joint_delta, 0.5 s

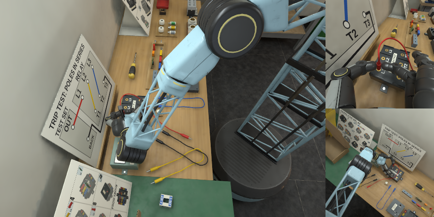R joints 35 102 18 49 87 -75 59, 624 -543 82, -41 -77 -49, -88 48 -2, 11, tips 0 -20 159, 30 95 176, 0 14 161, -30 102 173. Torso joints 929. Camera 845 -87 872, -38 -37 -85, -70 71 1

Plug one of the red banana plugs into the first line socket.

R506490498510498502500501t500501500i500503499m500502500r500501499
